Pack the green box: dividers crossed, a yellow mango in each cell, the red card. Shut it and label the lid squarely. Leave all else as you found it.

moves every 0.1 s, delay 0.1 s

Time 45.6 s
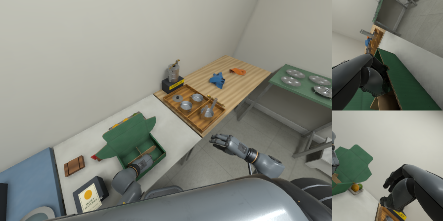C551 R561636306441564549446423534022t517527624i525566625m506566624r487540567e606583201 L471678296481590540418509443001t517463624i524445625m506446625r486457556e426612186

Lt500505500i501493500m500493500r500501502
Lt500507500i501491500m500491500r500501505
Lt500505500i501493500m500492500r500501506
Lr500501505
Lr500501505
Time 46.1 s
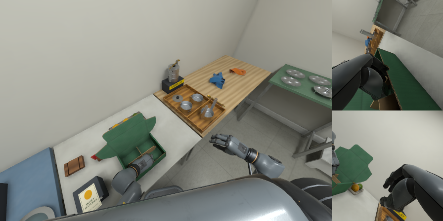C551 R561637306441564549446423534022t517527624i525566625m506566624r487540567e606583201 L471678296481590540418509443017t517470624i525437625m506437625r487458561e426612186

Lr500501504
L500497500r500501504
L500485500
L500472500
L500465500e496495495
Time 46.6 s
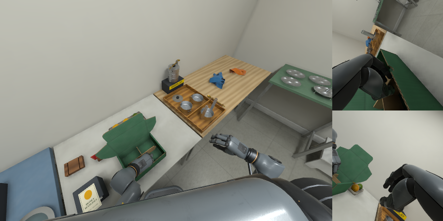C551 R561637306441564549446423534022t517527624i525566625m506566624r487540567e606583201 L471674295481590540418509443018t517470624i525436625m506436625r487460567e426611185

L498466500501500499500
L490472497504499493500
L479479493507497487500
L464486488509497484500
L452493484509497484500
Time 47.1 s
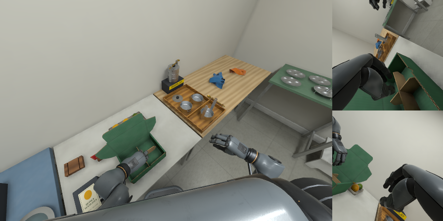C551 R561637306441564549446423534022t517527624i525566625m506566624r487540567e606583201 L464659293492588546422523442018t517470624i525436625m506436625r487460567e418604180

L446496483508497485500
L445498484506497485500
L445497485506497485500
L444495486506497485500
L443494486505498486500
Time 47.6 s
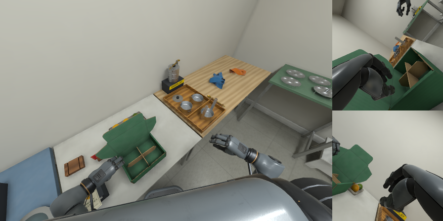C551 R561637306441564549446423534022t517527624i525566625m506566624r487540567e607583201 L437656285514580558436552443018t517470624i525436625m506436625r487460567e393576178

L443493487505498486500
L444492488504498485500
L446491490504499486500
L452491492504499487500
L461492493503499489500
